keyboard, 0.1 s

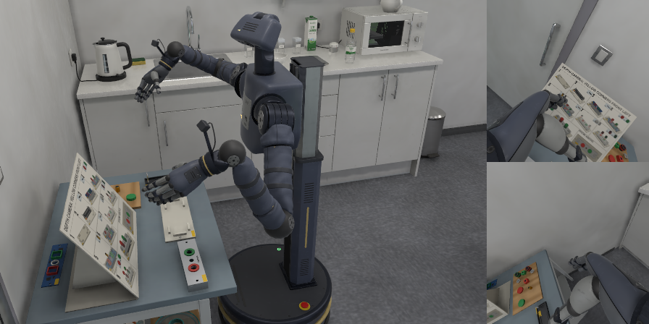R -404 605 1716, -8 64 -77, -86 35 38, 96, tips 15 -12 123, 21 106 124, 4 106 125, -13 107 122, -28 104 102. L -241 622 1058, -70 46 54, 56 -12 82, 96, tips 15 12 123, 21 -106 124, 4 -106 125, -13 -107 122, -28 -104 102. Base. Camera 897, -1 48 88, 100 2 0

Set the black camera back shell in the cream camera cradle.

-
